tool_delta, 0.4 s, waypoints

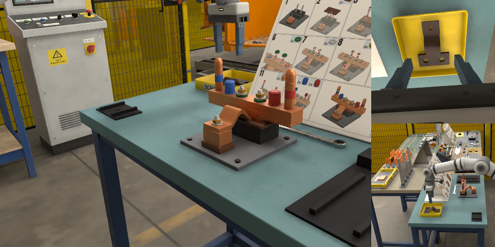R 109 158 947, 1 100 0, -61 0 79, 69. Base. Camera 1120, -2 36 93, 100 6 0

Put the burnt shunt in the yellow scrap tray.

R548510428501501500540 B500500500
